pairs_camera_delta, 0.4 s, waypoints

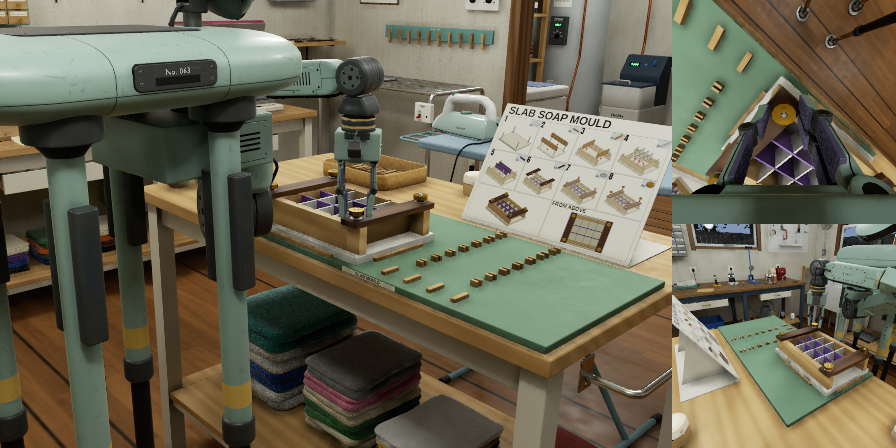R 40 -34 1381, -2 95 31, -99 -5 11, 37. Base. Camera 1354, 1 -95 -31

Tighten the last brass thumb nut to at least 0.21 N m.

position x=+0 y=+0 z=+0 rotation rx=+0.8 ry=-51.9 rz=-16.7 | base forward=+0 left=+0 turn_left=+0.0
